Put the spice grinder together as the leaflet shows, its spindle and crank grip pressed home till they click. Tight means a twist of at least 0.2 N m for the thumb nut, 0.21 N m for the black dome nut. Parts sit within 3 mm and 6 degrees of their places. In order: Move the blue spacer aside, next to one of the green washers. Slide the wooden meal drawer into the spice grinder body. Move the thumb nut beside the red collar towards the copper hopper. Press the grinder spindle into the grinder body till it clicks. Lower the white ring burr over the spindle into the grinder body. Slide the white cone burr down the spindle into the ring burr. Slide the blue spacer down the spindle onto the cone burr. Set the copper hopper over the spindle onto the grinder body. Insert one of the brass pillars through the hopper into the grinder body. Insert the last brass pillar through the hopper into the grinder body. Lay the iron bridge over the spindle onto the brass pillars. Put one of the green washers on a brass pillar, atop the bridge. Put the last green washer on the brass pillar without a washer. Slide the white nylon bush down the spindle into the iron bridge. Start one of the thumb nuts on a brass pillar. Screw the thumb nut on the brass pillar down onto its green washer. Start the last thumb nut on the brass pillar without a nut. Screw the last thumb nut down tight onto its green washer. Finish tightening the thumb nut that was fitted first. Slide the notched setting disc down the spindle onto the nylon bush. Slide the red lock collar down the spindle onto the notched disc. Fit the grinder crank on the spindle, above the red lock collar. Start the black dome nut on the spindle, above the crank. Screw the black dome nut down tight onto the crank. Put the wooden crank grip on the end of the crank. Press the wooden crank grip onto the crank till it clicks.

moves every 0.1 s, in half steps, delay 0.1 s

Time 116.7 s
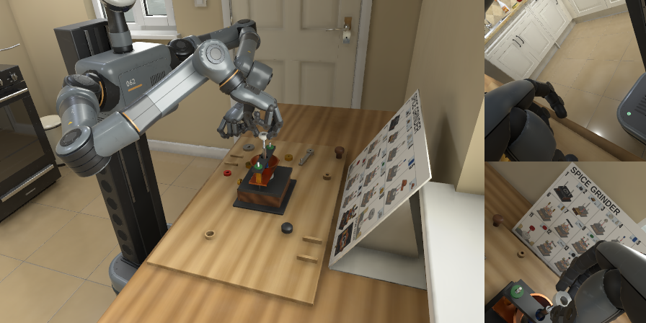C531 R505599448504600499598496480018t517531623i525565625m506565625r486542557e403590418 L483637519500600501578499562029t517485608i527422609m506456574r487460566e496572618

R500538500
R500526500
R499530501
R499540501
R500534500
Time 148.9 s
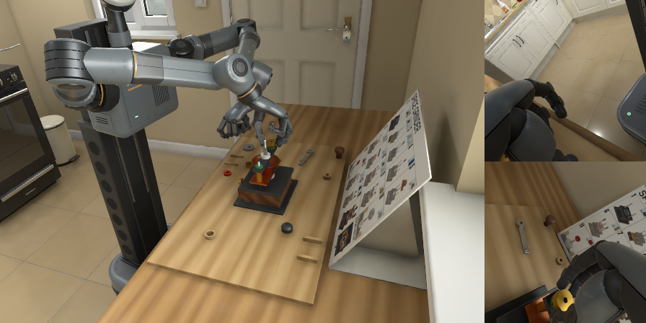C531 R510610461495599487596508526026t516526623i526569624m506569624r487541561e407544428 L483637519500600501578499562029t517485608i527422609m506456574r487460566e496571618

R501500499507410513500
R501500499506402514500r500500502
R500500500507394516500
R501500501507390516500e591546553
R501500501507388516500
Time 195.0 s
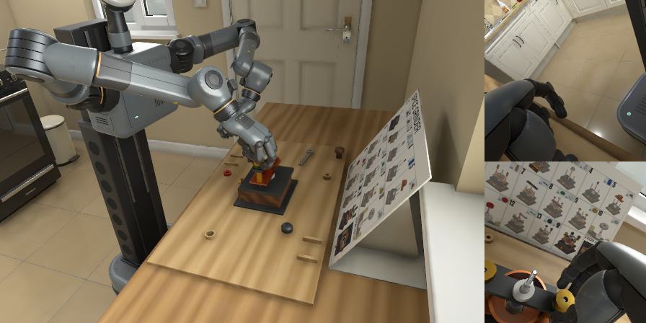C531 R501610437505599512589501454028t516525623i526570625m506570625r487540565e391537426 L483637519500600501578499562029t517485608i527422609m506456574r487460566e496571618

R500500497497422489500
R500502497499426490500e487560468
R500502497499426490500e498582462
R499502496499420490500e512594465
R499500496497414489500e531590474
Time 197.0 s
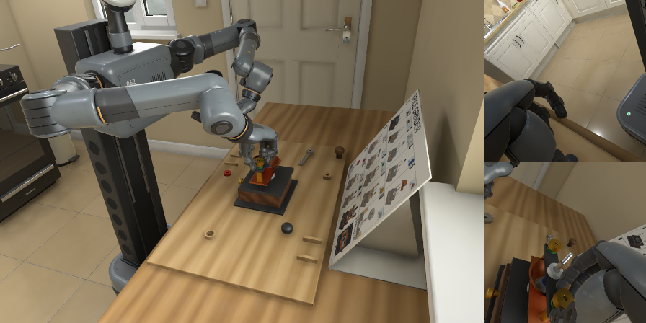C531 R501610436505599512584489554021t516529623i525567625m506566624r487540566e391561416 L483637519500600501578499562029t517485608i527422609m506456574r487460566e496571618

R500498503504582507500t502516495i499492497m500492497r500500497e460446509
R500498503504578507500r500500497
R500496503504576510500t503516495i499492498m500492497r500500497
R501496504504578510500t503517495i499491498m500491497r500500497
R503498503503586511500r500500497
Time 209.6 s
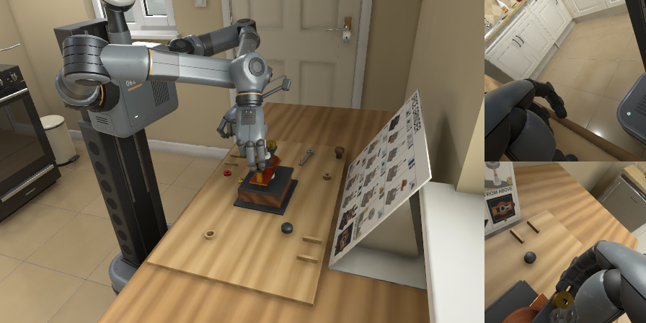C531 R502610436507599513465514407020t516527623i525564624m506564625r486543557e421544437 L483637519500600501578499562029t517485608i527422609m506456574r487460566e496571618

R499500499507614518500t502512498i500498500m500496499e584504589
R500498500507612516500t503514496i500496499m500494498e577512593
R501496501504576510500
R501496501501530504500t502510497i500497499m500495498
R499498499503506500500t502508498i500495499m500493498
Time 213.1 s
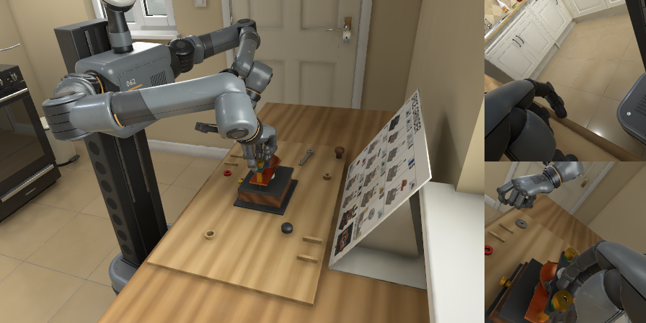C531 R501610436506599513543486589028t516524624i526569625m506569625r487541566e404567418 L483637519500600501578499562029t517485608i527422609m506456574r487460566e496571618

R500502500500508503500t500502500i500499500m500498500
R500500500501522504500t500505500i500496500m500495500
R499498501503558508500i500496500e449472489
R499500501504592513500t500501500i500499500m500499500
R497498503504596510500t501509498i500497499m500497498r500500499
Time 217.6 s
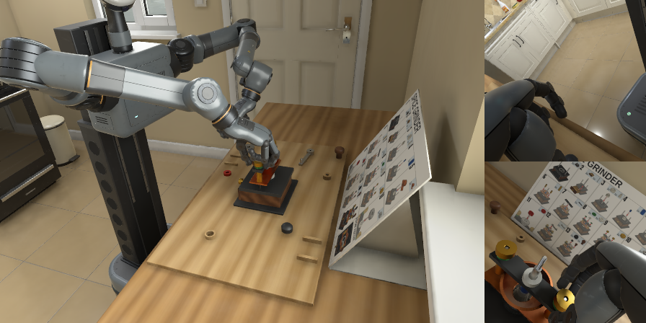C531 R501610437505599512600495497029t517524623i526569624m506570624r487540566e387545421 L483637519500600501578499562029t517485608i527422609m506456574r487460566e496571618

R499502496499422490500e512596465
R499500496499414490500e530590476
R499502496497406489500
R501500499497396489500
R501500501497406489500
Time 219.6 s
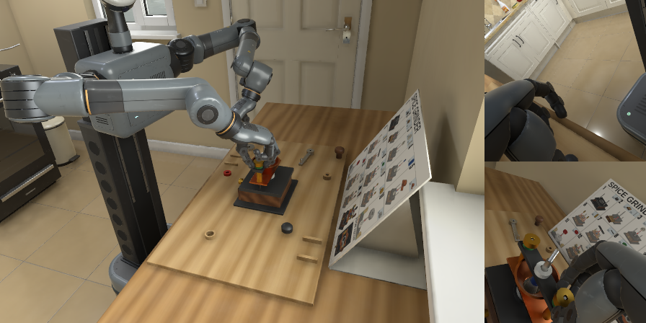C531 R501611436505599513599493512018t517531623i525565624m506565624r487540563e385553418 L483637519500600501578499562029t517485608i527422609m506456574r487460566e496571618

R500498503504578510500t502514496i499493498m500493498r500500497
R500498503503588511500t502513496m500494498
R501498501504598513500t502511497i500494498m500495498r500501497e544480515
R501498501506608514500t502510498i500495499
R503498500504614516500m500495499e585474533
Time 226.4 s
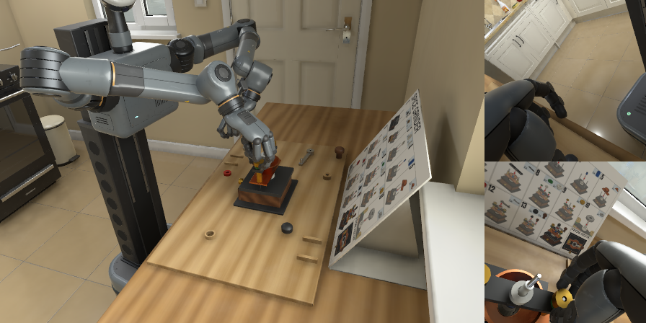C531 R501610437500600500576500434020t517530624i525567625m506566624r487540566e397545423 L483637519500600501578499562029t517485608i527422609m506456574r487460566e496571618

Rt504530487i499483494m500485493r500500497
R500500500500514500500t504526490i499484495m500487495r500500497
R503500500500550500500t504520494i499487497m500491497r500500497e540488520
R503500500500582500500t504519494i499488497r500500497
R503500500499594501500t505521493r500500497
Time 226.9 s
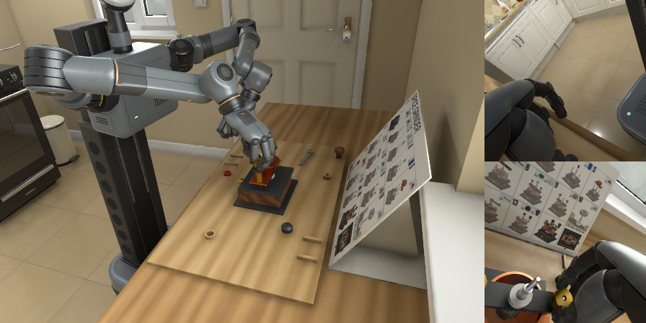C531 R501610437500600500558500418017t515530623i525566625m506564624r487540561e404543427 L483637519500600501578499562029t517485608i527422609m506456574r487460566e496571618

R503500500499580501500e568492539
R501500499499544501500t505522492i499488496r500501498
R499500499t505521493i499490497r500501498
hold
Rt506520493r500501499
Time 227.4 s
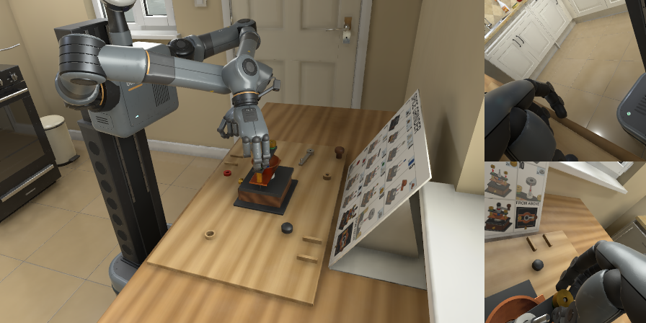C531 R502611437500600500516500401017t515530623i525565624m506565624r487541557e413542432 L483637519500600501578499562029t517485608i527422609m506456574r487460566e496571618

R499500499500498500500t503512497i500494499m500494498
R499500499500492500500t500502500i500499500m500499500r500500501
R499500499500474500500t499499500i500501500m500501500r500499501
R497500500500446500500t500499500i500501500m500502500
R497500500500426500500t500499500i500502500m500502500
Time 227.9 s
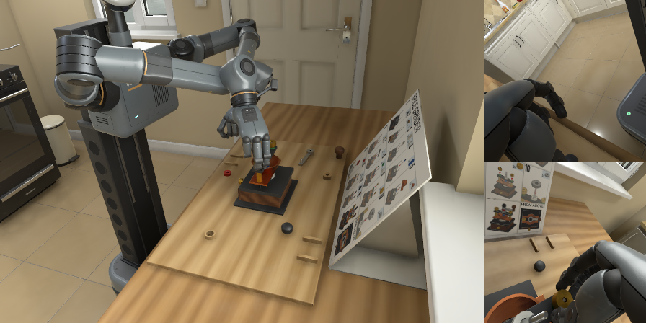C531 R502610437500600500530500405021t515528624i525566625m506566625r487541558e408543429 L483637519500600501578499562029t517485608i527422609m506456574r487460566e496571618

R497500500503416500500t500499500i500502500m500503500e432508467
R499500501503428500500t500497499i500503499m500503499
R499498501501460499500m500502500
R501498501t500497500i500501500r500500501
Rt501498500r500499504
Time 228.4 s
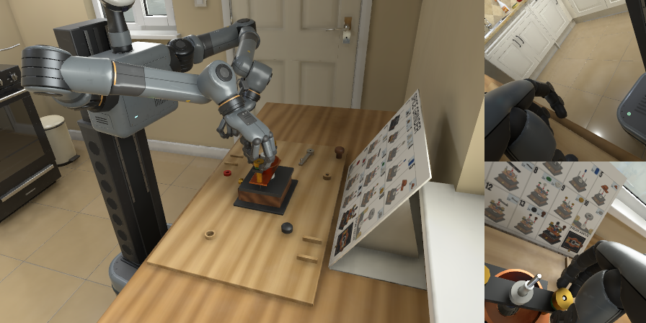C531 R501610437500600500575500434028t515525623i526570624m506569624r487541558e397545423 L483637519500600501578499562029t517485608i527422609m506456574r487460566e496571618

R501500501500500500500r500499506
Rt502505500i500497500m500496500r500499508
R497500500t501504500i500495500m500495500
Rt501504500i500495500m500495500
Rt500503500i500499500m500501500
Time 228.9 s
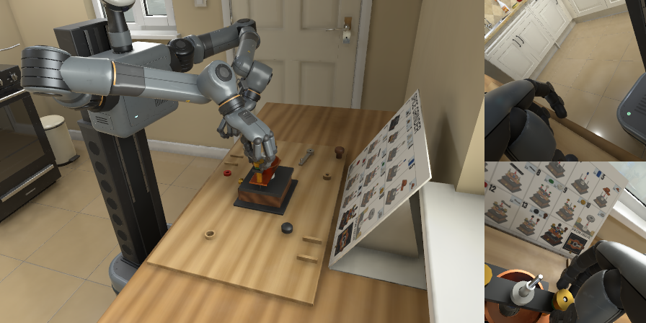C531 R501610437500600500576500434023t517528623i525567625m506567625r487540567e397545423 L483637519500600501578499562029t517485608i527422609m506456574r487460566e496571618

Rm500501500
Ri500497499m500497499
Rt502514496i499489497m500489496r500501498
Rt503527490i499482495m500483493r500500497
R500500500500514500500t504531486i498481493m500482492r500500497
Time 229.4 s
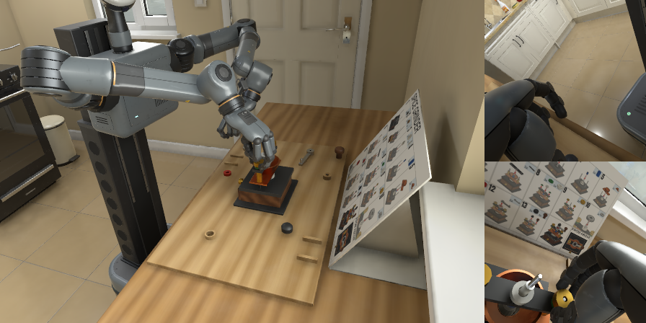C531 R501611437500600500575500434018t517530623i525565625m506565624r487540565e397545423 L483637519500600501578499562029t517485608i527422609m506456574r487460566e496571618

R500500500500550500500t504530487i499482494m500484493r500500497
R500500500500580500500t504529488r500500497e564486532
R501500499497592500500t504525491i499485496m500486495r500500497
R500498500497580500500t505526490i499485495r500500497
R499498499499544501500t505524491i499487496m500487495r500500497
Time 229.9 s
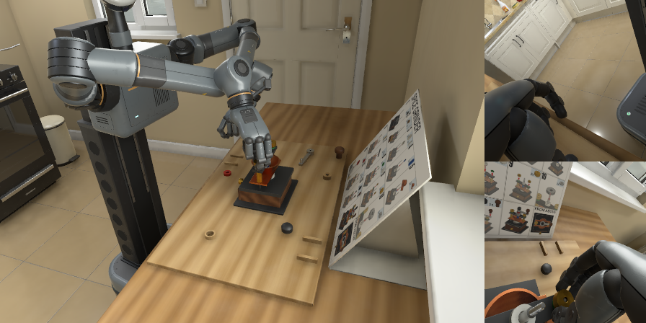C531 R502611437500600500522500402017t514531623i525564625m506565625r487540561e411543430 L483637520500600501578499562029t517485608i527422609m506456574r487460566e496571618

R499500499t506521493i499488496m500487495
R497500500500502500500t506519494i499490497m500489496r500501498
Rt506517494
Rt506517495i499491497m500490496
R497500500500496500500t503510497i500494498m500494498
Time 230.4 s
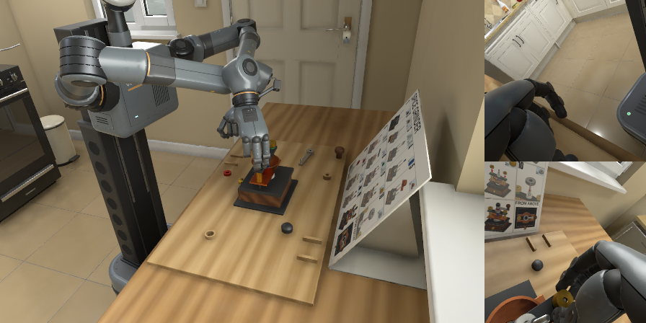C531 R502611437500600500516500401018t515530623i525564625m506564625r487541558e413543431 L483637519500600501578499562029t517485608i527422609m506456574r487460566e496571618

R497500500500490500500t500502500i500499500m500499500
R497500500500474500500t499500500i500501500m500501500
R497500500501446501500t499499500i500501500m500502500e455498478
R496500501503424500500t499499500i500502500m500502500
R496500501501416499500t500498500i500502500m500503500
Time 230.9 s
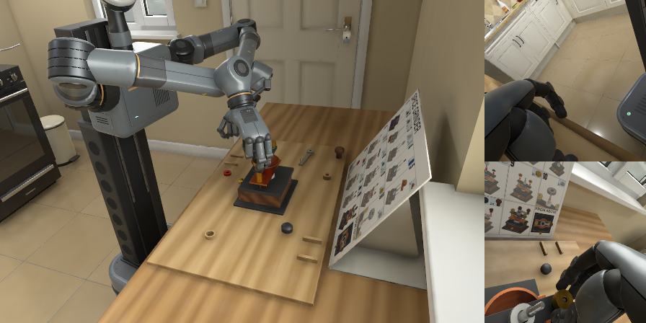C531 R501611437499600500549500413023t515528623i525567625m506567625r487541558e404543427 L483637519500600501578499562029t517485608i527422609m506456574r487460566e496571618

R499498501501428499500t501496500i500503500m500504500r500499503e442510474
R500498503501458499500i500503500m500502500r500499505
R503498503t501498500r500499506
Ri500500499r500500505
Rt501500500r500500504
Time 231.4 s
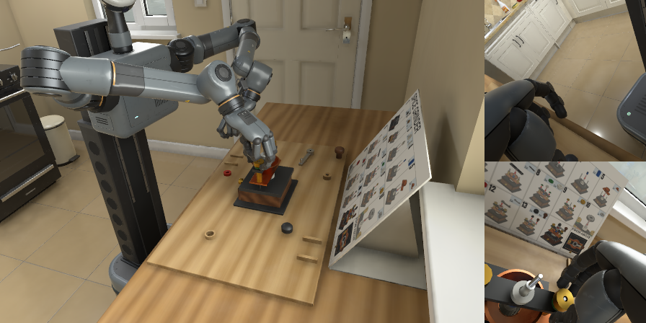C531 R501610437500600500575500434029t516524623i526571625m506570625r487540563e397545423 L483637519500600501578499562029t517485608i527422609m506456574r487460566e496571618

Rt501505500i499495500m500495500
R499500499i499495500m500494499
Rm500494499r500500501
R499500501t500503500i500499500m500500499
Rt500503499i500498500m500497499
Rt501516495i499492498m500491497r500500498
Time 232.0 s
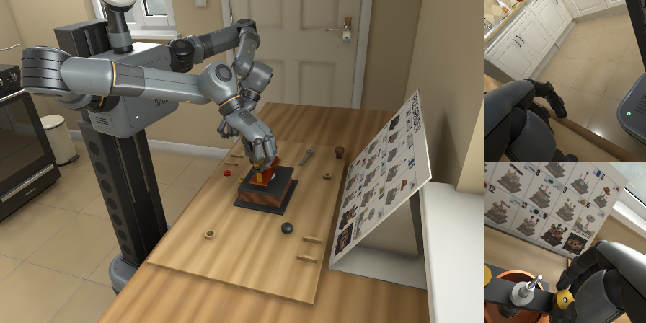C531 R501610437500600500575500434021t517529623i525567625m506567625r487540567e397545423 L483637519500600501578499562029t517485608i527422609m506456574r487460566e496571618

Rt503528489i499485495m500484493r500500497
Rt503525490m500485494r500500497
R500498500500514500500t502520493i499488496m500488495r500500497
R500498500499550501500r500500497
R501500499499580501500i499489497r500500497e564484532
R501500499497592500500r500500497
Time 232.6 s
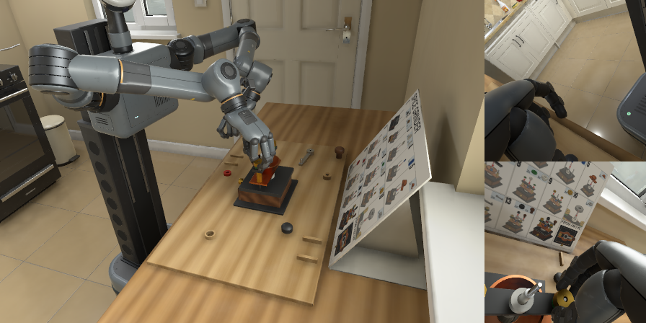C531 R502611437500600500551500414017t514531623i525564624m506565624r487540561e404543427 L483637519500600501578499562029t517485608i527422609m506456574r487460566e496571618

R500498500497580500500
R499498499500544500500t507523492m500487495r500501497
R497498500500514500500t508525491i499488496m500486494
Rm500485494
Rm500486494r500501499
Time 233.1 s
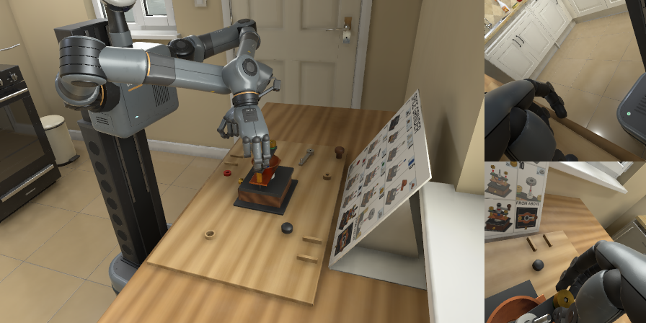C531 R502611437500600500516500401017t514531623i525564624m506565624r487541558e413543431 L483637519500600501578499562029t517485608i527422609m506456574r487460566e496571618

R497498500500498500500t505515495i499493498m500491497
R497498500500490500500t501503500i500499500m500499500r500500501
R497498500500474500500t500499500i500501500m500501500r500499501
R497500500500446500500t500499500i500501500m500502500e456498476
R497500500500424500500t500499500i500502500m500502500
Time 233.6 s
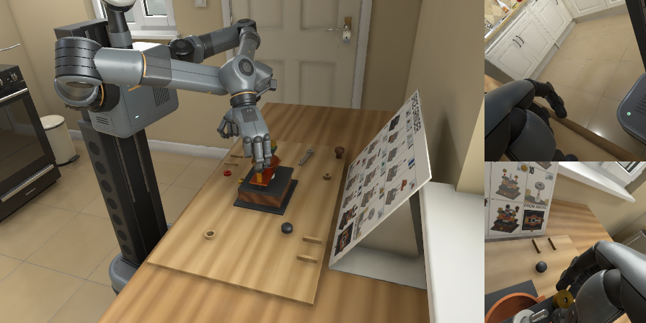C531 R502611437500600500529500404021t514529623i525566625m506567625r487541558e411543430 L483637519500600501578499562029t517485608i527422609m506456574r487460566e496571618

R494500500501414501500t500498500i500502500m500503500
R497500500500426500500i500502500
R500498503501458499500i500501499
hold
Rt501498500r500500503
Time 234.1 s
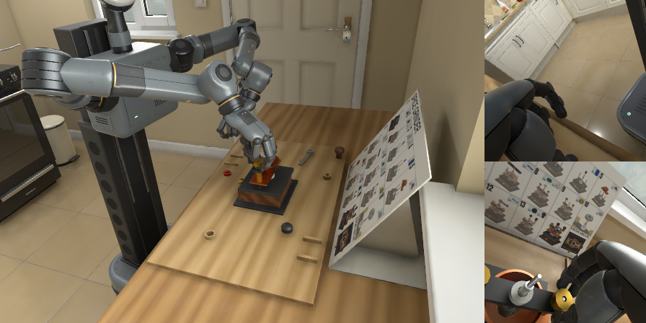C531 R501610437500600500575500434026t514527623i526569624m506570625r487541558e397545423 L483637519500600501578499562029t517485608i527422609m506456574r487460566e496571618

R500500500i500500501r500499506
Rt502504501i500498501m500495500r500499508
R497500497t502504501i500497501
Rt501504500i500495500m500495500
Rt501504500i499494500m500500499
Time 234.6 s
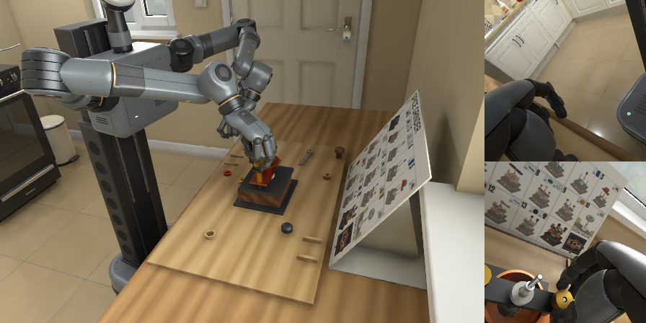C531 R501610437500600500575500434021t517529624i525566625m506566625r487540567e397545423 L483637519500600501578499562029t517485608i527422609m506456574r487460566e496571618

Rt501510497i500495498m500495498r500501499
Rt502521493i499490497m500489496r500500497
R500500500500514500500t502523492i499489496m500488496e511492508
R500500500500550500500t502518494i499491497m500491496r500500497
R501500499499580501500r500500497
R501500499497592500500t504519494i499490497m500489496r500500497e577488542
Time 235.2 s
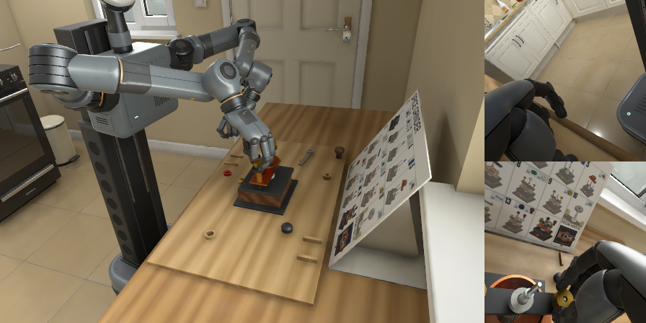C531 R501611437500600500551500414018t514531623i525565624m506566624r487540562e404544426 L483637520500600501578499562029t517485608i527422609m506456574r487460566e496571618

R501500499497580500500t506522492i499490497m500488495r500500497
R499498499499544499500t508525491i499489497m500487495r500500497
R499498499500514500500
Rt509524491r500501498
Rt508523492
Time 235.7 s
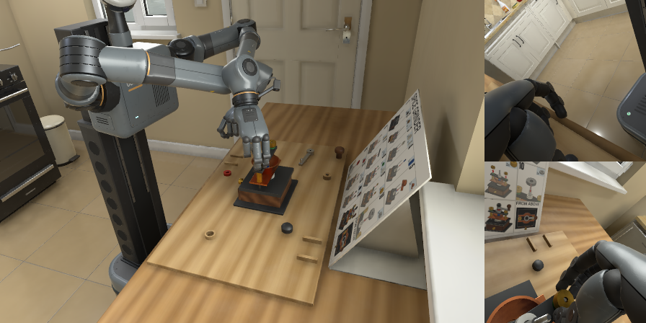C531 R502611437500600500516500401017t514531623i525564624m506566624r487540558e413543432 L483637519500600501578499562029t517485608i527422609m506456574r487460566e496571618

R497500500500498500500t505515496i499494498m500492497
R499500499500490500500t500502500i500499500m500499500r500499501
R499500499500474500500t499499500i500501500m500501500
R497500500500446500500t500499500i500501500m500502500
R497500500501426501500t500499500i500502500m500502500e439502468
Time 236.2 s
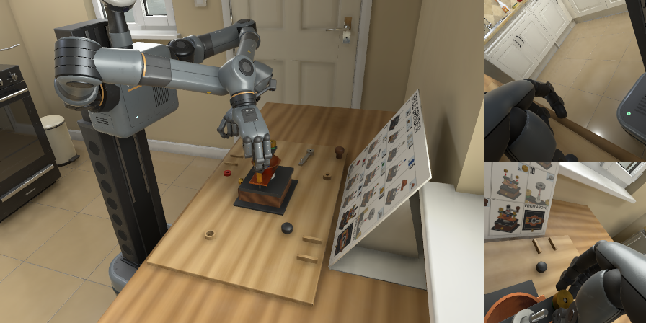C531 R502611437500600499536499407022t513528624i525566625m506567625r487540559e408543428 L483637520500600501578499562029t517485608i527422609m506456574r487460566e496571618

R497500500503416500500t500498500i500502500m500503500
R499498501501426499500t500497500i500503500
R500498503500458497500m500501500
hold
R501500504500498500500t501498500i500499500r500500504
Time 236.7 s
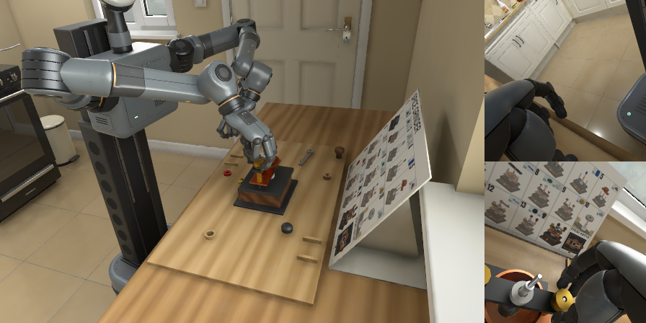C531 R501610437500600499575499434028t513525624i526570625m506570625r487540559e397545423 L483637519500600501578499562029t517485608i527422609m506456574r487460566e496571618

Rt502499500i500499500r500500505
Rt503507500i500496500m500495500r500500507
R499498499t503506500i500495500
R497498497t502506500i500495500m500498500
Ri500499499m500498499
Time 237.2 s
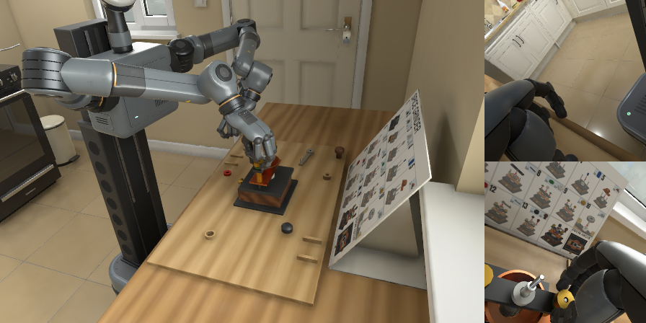C531 R501610437500600499576500435021t517529624i525566625m506567625r487540566e397545423 L483637519500600501578499562029t517485608i527422609m506456574r487460566e496571618

Rt501514496i500494498m500493497r500501498
R500500500t502521493i499490497m500489496r500500497
R500500500500516500500t501519493r500500497
R501500499500550500500r500500497e540486520
R501500499500580500500t502519494i499490497r500500497
R501500499499594501500t505522493i499489497m500488496r500500497
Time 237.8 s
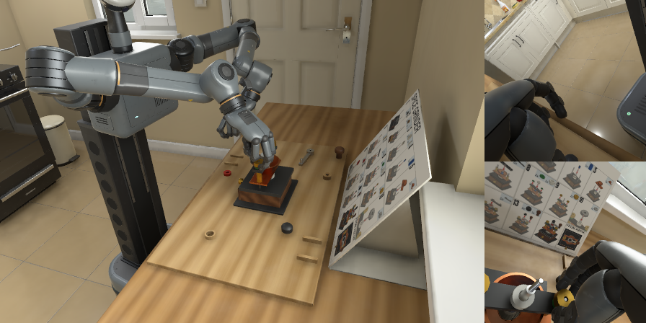C531 R502611437500600500558500419018t514531623i525564624m506566625r487540562e404543426 L483637519500600501578499562029t517485608i527422609m506456574r487460566e496571618

R500498497499580501500t507524492m500486495r500500497e567494541
R494500497499544501500t506524491m500485494
Rt506523492i500494498r500501497
Rt506521493m500485494
Rt506520493m500486494
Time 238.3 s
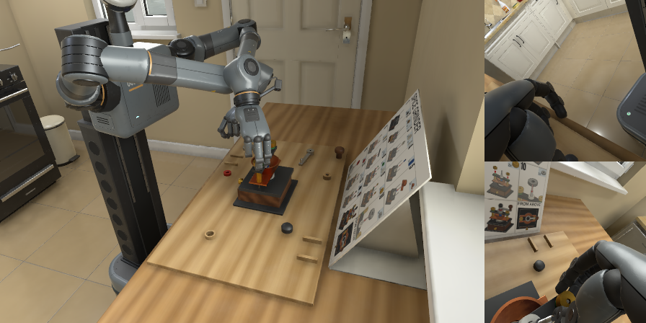C531 R502611437500600500516500401017t514531623i525562624m506568625r487541558e413543432 L483637520500600501578499562029t517485608i527422609m506456574r487460566e496571618

R499500499i500495498r500501499
R499500499500498500500t503512496i500497499m500492497
R496498499500490500500t501502500i500499500m500499500r500500501
R493498499500470500500t500499500i500501500m500501500r500499501
R490500499501432499500t500499500i500502500m500502500
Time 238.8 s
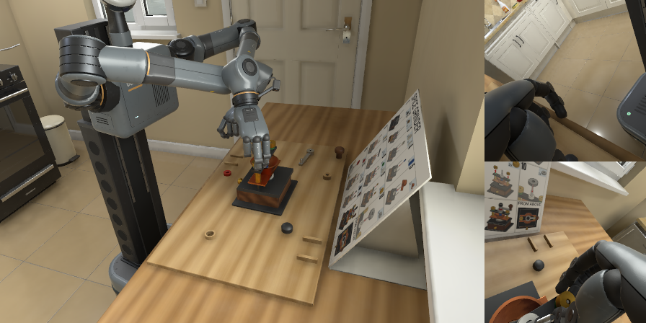C531 R502611437500600500519500402018t514530623i525562624m506568625r487542557e412543431 L483637519500600501578499562029t517485608i527422609m506456574r487460566e496571618

R490500499501418499500t500499500i500502500m500502500e426506461
R490498499500448500500t500498500i500502500m500503500
R497498500500480500500t500497500i500503500m500503500
Rm500501500
R501500504
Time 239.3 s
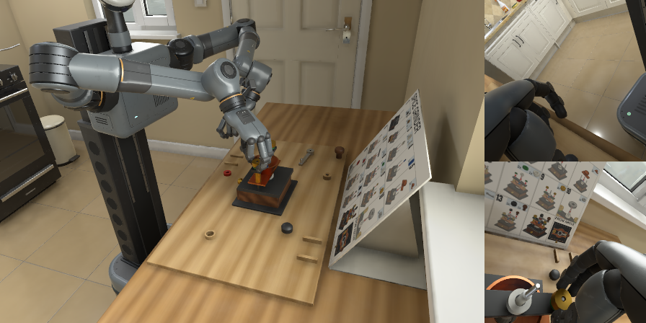C531 R500610436500600499560499420026t515527624i525567624m506571625r487541558e401544425 L483637519500600501578499562029t517485608i527422609m506456574r487460566e496571618

Rt501498500m500499500r500500502
Rt502503500m500497500r500499509
Rt502506500i500497501m500494500
Rm500494500
Rt501505500i500495500m500494499
